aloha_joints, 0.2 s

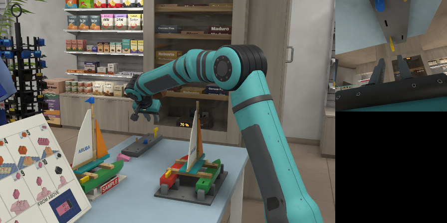R joints 45 24 84 -46 52 77, 622 -731 877, -11 -69 -71, 99 -16 0, 30. Base. Camera 264 816 1258, 18 -96 -21, -98 -19 1
[0.777, 0.416, 1.465, -0.804, 0.915, 1.351, 0.27, 0.000, 0.000, 0.000]

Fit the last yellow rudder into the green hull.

[0.792, 0.449, 1.437, -0.810, 0.896, 1.347, 0.27, 0.000, 0.000, 0.000]
